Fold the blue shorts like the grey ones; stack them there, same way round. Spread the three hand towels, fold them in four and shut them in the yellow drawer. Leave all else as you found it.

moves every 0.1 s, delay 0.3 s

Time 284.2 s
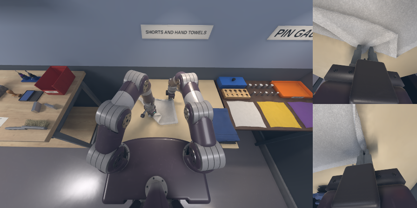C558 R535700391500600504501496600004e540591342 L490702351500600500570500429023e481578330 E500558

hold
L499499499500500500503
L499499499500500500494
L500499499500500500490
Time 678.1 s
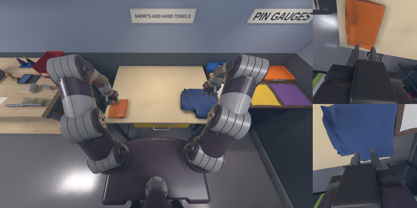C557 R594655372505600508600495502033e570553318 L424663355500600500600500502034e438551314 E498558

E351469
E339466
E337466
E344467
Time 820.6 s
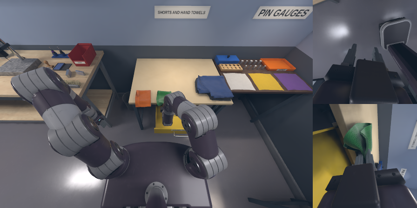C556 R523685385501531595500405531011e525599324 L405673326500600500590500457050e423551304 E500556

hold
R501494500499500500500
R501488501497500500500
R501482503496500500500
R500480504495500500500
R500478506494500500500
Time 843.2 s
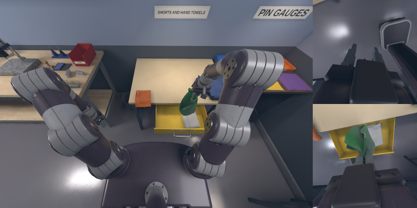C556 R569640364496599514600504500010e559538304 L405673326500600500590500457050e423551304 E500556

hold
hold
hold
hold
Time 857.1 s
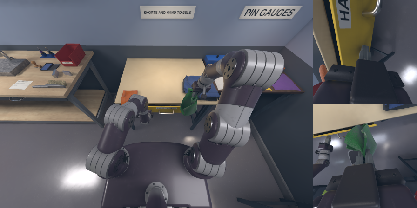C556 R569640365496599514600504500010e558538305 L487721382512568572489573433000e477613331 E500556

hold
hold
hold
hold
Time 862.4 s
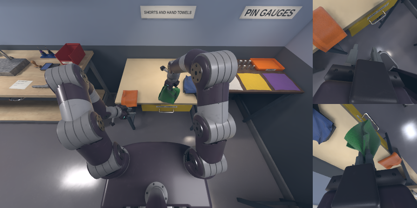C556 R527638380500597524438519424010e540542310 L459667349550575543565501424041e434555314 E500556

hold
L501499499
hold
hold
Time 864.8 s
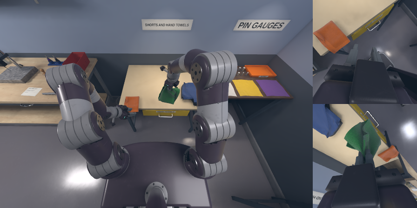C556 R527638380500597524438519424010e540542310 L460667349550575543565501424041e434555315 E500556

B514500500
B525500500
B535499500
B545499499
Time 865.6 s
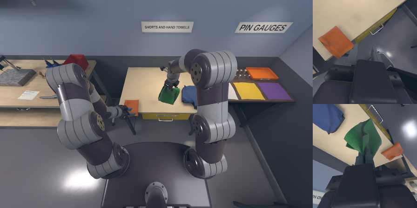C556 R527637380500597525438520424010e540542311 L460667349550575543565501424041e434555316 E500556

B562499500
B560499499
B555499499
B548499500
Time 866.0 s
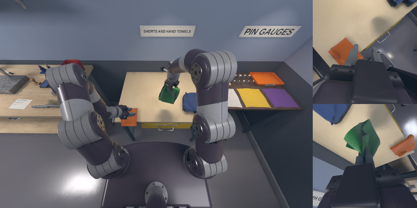C556 R527638380500597524438519424010e539542310 L460667349550575543565500424041e434555315 E500556

B540499500
B530500500
B520500500
B509500500
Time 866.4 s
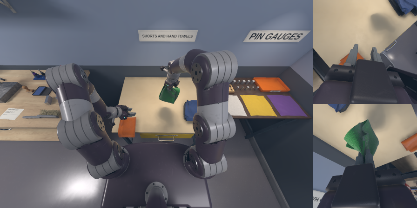C556 R527638379500597524438519424010e540542308 L460667348550575543565500424041e434555313 E500556

R501498497
hold
hold
hold
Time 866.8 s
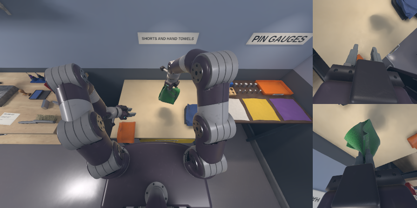C556 R527638379500597524438519424010e540541307 L460667348550575543565500424041e434555313 E500556

hold
hold
hold
hold
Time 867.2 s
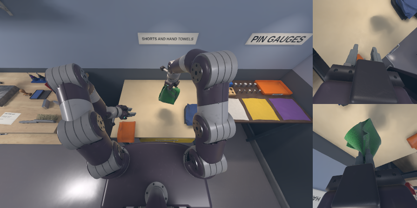C556 R527637380500597525438520424010e540542310 L460667349550575543565501424041e434555315 E500556

hold
hold
hold
hold
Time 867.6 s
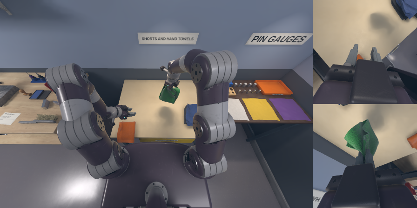C556 R527638380500597525438520424010e540542309 L460667349550575543565501424041e434555315 E500556

hold
hold
hold
hold
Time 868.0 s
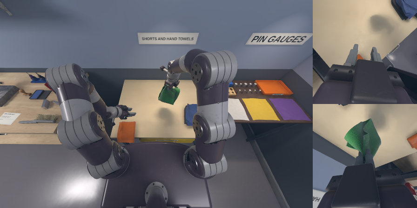C556 R527638380500597524438519424010e540542310 L460667349550575543565501424041e434555314 E500556

hold
hold
hold
hold
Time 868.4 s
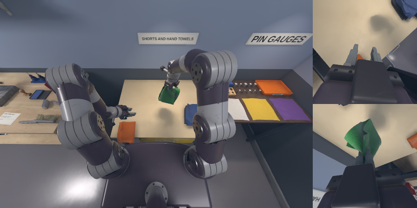C556 R527638380500597524438519424010e540542310 L460667349550575543565501424041e434555315 E500556

hold
hold
hold
hold
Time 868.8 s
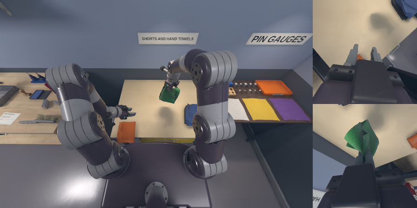C556 R527638380500597524438519424010e540542310 L460667349550575543565501424041e434555315 E500556

hold
hold
hold
hold
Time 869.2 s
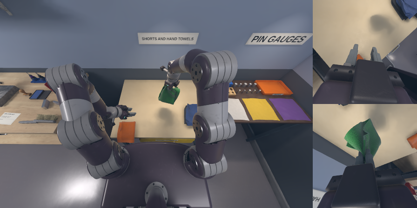C556 R527638380500597524438519424010e540542310 L460667349550575543565501424041e434555315 E500556

hold
hold
hold
hold
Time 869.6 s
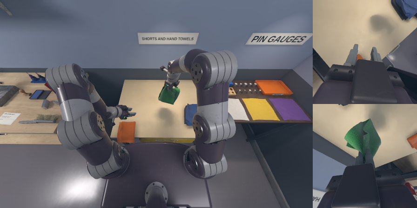C556 R527638380500597524438519424010e540542310 L460667349550575543565501424041e434555315 E500556

hold
hold
hold
hold
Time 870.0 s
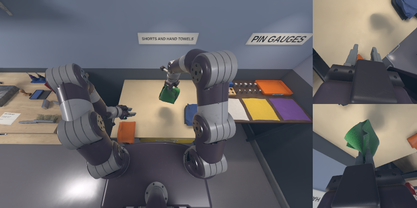C556 R527638380500597524438519424010e540542310 L460667349550575543565501424041e434555315 E500556

hold
hold
hold
hold
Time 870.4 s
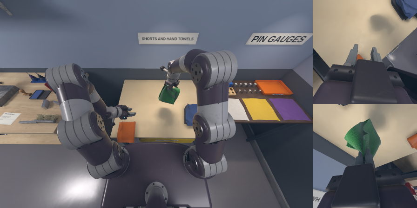C556 R527638380500597524438519424010e540542310 L460667349550575543565501424041e434555315 E500556

hold
hold
hold
hold
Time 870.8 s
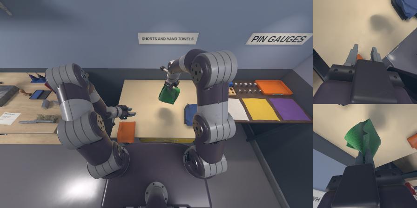C556 R527638380500597524438519424010e540542310 L460667349550575543565501424041e434555315 E500556

hold
hold
hold
hold
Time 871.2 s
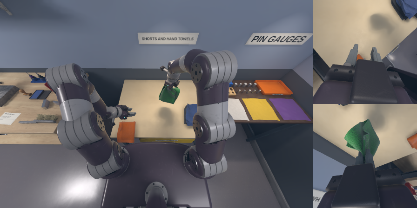C556 R527638380500597524438519424010e540542310 L460667349550575543565501424041e434555315 E500556

hold
hold
hold
hold
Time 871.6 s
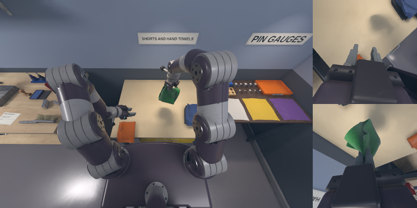C556 R527638380500597524438519424010e540542310 L460667349550575543565501424041e434555315 E500556

hold
hold
L509501503503499498497
L518503508505497495500
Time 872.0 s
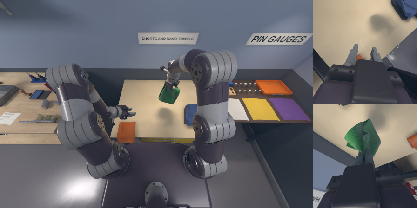C556 R527638380500597524438519424010e540542310 L460667349550575543565501424041e434555315 E500556

L528504513508495491500
R501499499 L535505517510494489500
L537505519512494488500
L536505520512494488496
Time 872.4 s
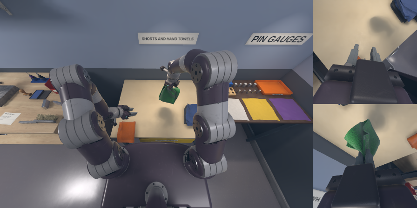C556 R528638380500597525438520424010e540542310 L463668351551572547567501425038e436557317 E500556

L536505520512494489500
L535505520512493491500
L535505520511493491500
L534505520511493491497
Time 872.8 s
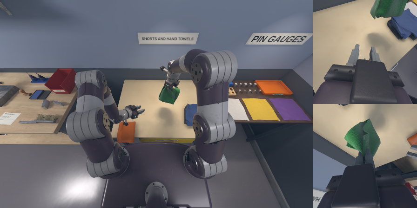C556 R527638380500597525438520424010e540542309 L478671359557555560573500431034e444569325 E500556

L534504521511492492500
L532504521511492492500
L527503517509494493500
L520502512507496495500
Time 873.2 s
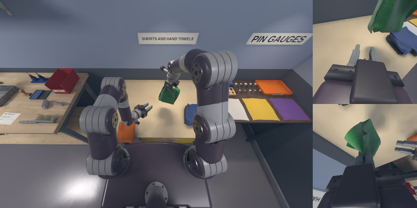C556 R527638380500597525438520424010e539542309 L492673368557538573579500439031e459583331 E500556

L511500506504497497500
L504499502
hold
L500499499
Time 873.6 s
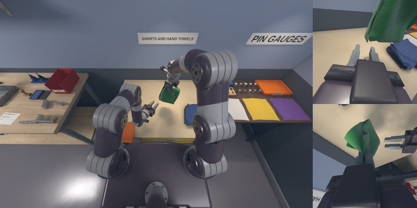C556 R527638379500597524438519424010e539542309 L503675375553523582584500446031e473593331 E500556

hold
hold
hold
L499499499
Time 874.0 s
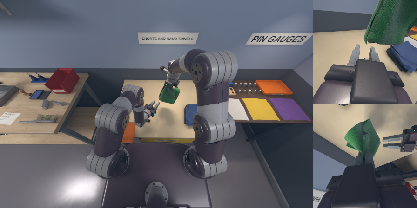C556 R527638379500597524438519424010e539542309 L504675376552521583585499447031e475594331 E500556

hold
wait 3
L504500505500500500497
L507502511
L510503515
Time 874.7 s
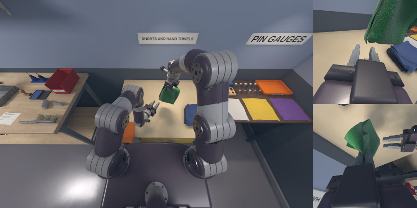C556 R527638379500597524438519424010e539542309 L504675376552521583585499447031e475594331 E500556

L511503516500500500494
L511502516
L510502513
L507501510
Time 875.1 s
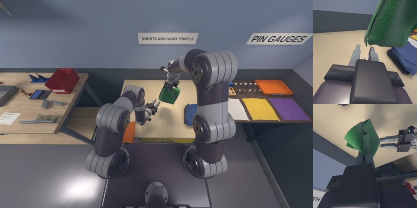C556 R527638380500597524438519424010e539542309 L507676380552521583585499447028e476595332 E500556

L504501506
L502500502
L501499500500500500497
hold
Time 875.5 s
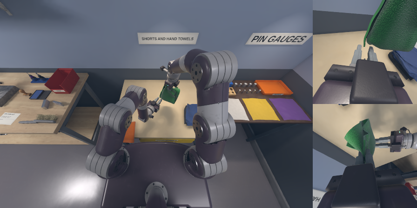C556 R527638379500597524438519424010e539542309 L511677387552521583585500447022e478597332 E500556

L499499499500500500493
hold
hold
hold
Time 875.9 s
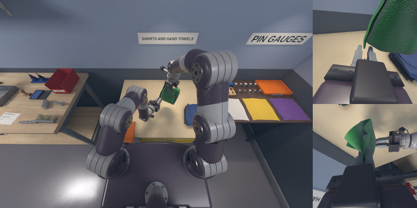C556 R527638379500597524438519424010e539542309 L512678387552521583585499447019e479597332 E500556

L500499499501500500494
L500499499501500500494
L500499499500500500500
hold
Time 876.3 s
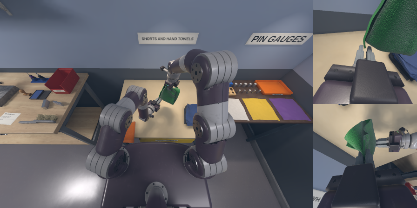C556 R527638379500597524438519424010e539542309 L511678387552521583585499447012e478597332 E500556

hold
hold
hold
hold
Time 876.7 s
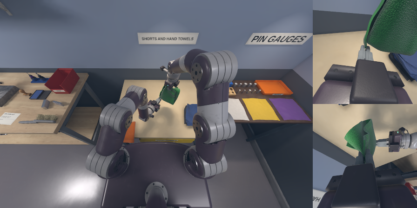C556 R527638379500597524438519424010e539542309 L511678387552521583585500447003e479597332 E500556

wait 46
R499500498501500501500 L494497500498499506500
R498500498501500502500 L486494501497498512500
R497501498502500504500 L479491503496497515500
R497502498502500505500 L476490504496497514500
R496502498503499505500 L475488504496497514500
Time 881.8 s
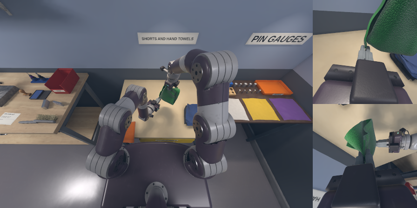C556 R527638379499597525438519424010e539542309 L510677388550525583585503447003e478596332 E500556

R496502498503499505500 L475487503496497514500
R496503498503499505500 L477486503496498513500
R497503498502499505500 L480485503497499513500
R497503498502499506500 L483484502498500513500
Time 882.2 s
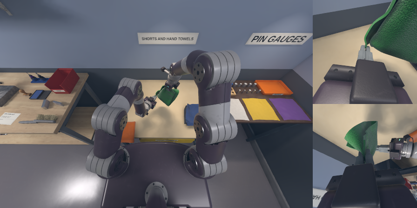C556 R526639379493596528439518423010e540541309 L500673390540539583585519450003e474584331 E500556

R496502498503499506500 L484484502498500512500
R496502498503499505500 L486483502498500512495
R496502498502499505500 L488481502498501512500
R496502498502499506500 L489479502498502512500
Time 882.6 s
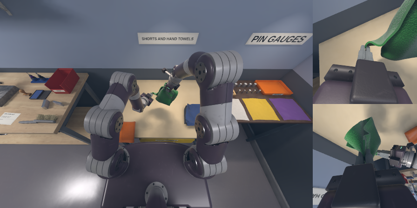C556 R525641379485594531439516423010e542541308 L492667391532549581580532450003e470573328 E500556

R497502498502499506500 L489478502499502511500
R497503498503499505500 L490478501499503511500
R496502498503499505500 L491477501499503510500
R496502498502499505500 L491477500499503510500
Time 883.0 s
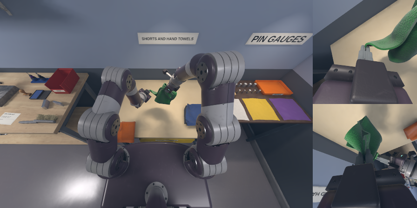C556 R523642378478591534439515422010e543541308 L487659392524556579573544447002e468563323 E500556

R497502498502499505500 L492477500499503510500
R497502498502499506500 L494478500498504510500
R497502498503499506500 L496477499498505510500
R496503498503499506500 L498477498498505510500
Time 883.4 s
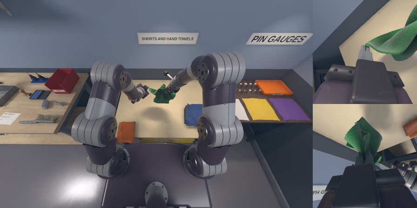C556 R522644378472589537440513421010e544542309 L483650393519560578563553443002e465554317 E500556

R496502498502499505500 L500477497499505509500
R496502498502499505500 L502478497499506508500
R497503498502499505500 L503477496499507508500
R497502498503499506500 L504477496498507508500
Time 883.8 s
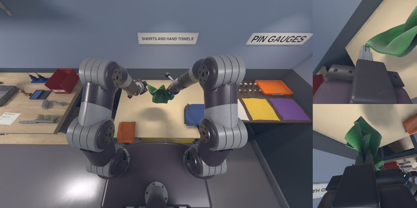C556 R520645378464585540440512421010e545544309 L481641393516564575551560438002e464547311 E500556

R497502498503498506500 L505477496498508508500
R496502498502498505500 L507478495498508508500
R497503498502499505500 L508479494498508507500
R497503498502499505500 L508479494498508507500
